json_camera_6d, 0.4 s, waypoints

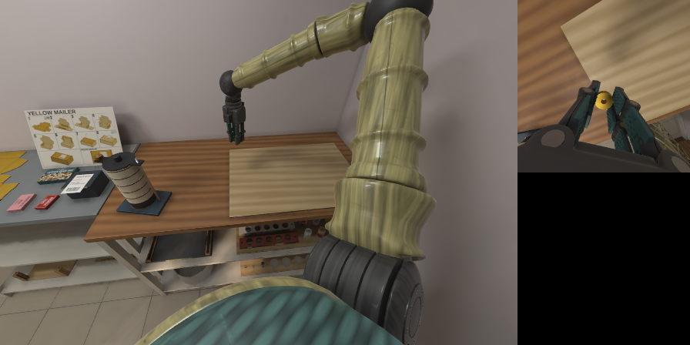R -99 -155 838, 0 72 69, 80 41 -43, 24. Base. Head -44 43. Camera 678, 0 -73 -68
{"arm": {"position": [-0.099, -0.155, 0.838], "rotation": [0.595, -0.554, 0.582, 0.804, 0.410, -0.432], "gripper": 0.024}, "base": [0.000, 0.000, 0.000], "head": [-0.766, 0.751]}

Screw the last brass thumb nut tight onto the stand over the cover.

{"arm": {"position": [-0.200, -0.149, 0.781], "rotation": [0.179, -0.673, 0.718, 0.984, 0.128, -0.125], "gripper": 0.000}, "base": [0.000, 0.000, 0.000], "head": [-0.766, 0.751]}
